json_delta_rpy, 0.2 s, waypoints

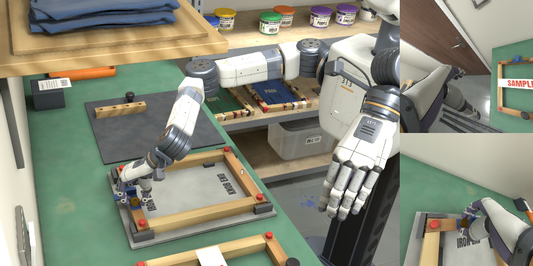R 698 -261 63, 0 0 -100, 66 -75 0, 25, tips 16 27 125, 24 66 125, 7 67 125, -10 43 56, -22 42 51. L 611 255 412, 0 0 -100, -97 -24 0, 96, tips 15 12 123, 21 -106 124, 4 -106 125, -13 -107 122, -28 -104 102. Base. Camera 1208 550 924, -56 -62 -56, -76 65 5

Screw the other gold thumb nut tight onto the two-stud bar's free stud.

{"right": {"position": {"x": -0.8, "y": 0.1, "z": -0.2}, "rotation": {"roll": 0.0, "pitch": 0.0, "yaw": 28.5}, "grip": 0.27, "thumb": {"thumb_x": -0.3, "thumb_y": 0.0, "thumb_z": -0.2}, "index": {"index_x": 0.0, "index_y": 1.8, "index_z": 0.2}, "middle": {"middle_x": 0.0, "middle_y": 1.8, "middle_z": 0.2}, "ring": {"ring_x": -0.5, "ring_y": -0.5, "ring_z": 0.4}, "little": {"little_x": 0.4, "little_y": 0.0, "little_z": 0.0}}, "left": {"position": {"x": 0.2, "y": -0.3, "z": 0.0}}}
